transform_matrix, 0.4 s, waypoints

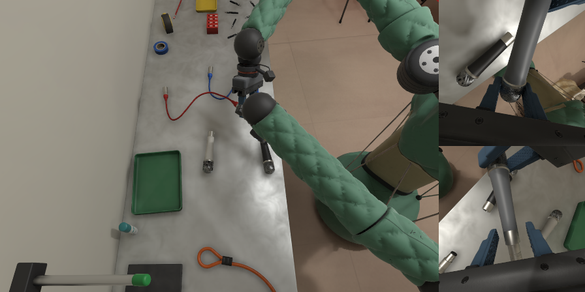R 464 -578 119, 39 40 -83, 89 5 45, 48. L 461 -459 112, -37 13 -92, -93 -2 37, 35. Camera 853 -292 855, -29 -32 -90, -70 71 -3
right matrix: -0.218 0.893 0.395 0.464 0.917 0.049 0.395 -0.578 0.334 0.448 -0.829 0.119; gripper: 0.048
left matrix: -0.030 -0.928 -0.372 0.461 -0.991 -0.020 0.130 -0.459 -0.128 0.372 -0.919 0.112; gripper: 0.035

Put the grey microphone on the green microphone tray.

right matrix: -0.121 0.977 0.178 0.464 0.922 0.044 0.384 -0.553 0.367 0.211 -0.906 0.117; gripper: 0.008
left matrix: 0.033 -0.999 0.026 0.461 -0.991 -0.030 0.134 -0.460 -0.133 -0.030 -0.991 0.114; gripper: 0.000
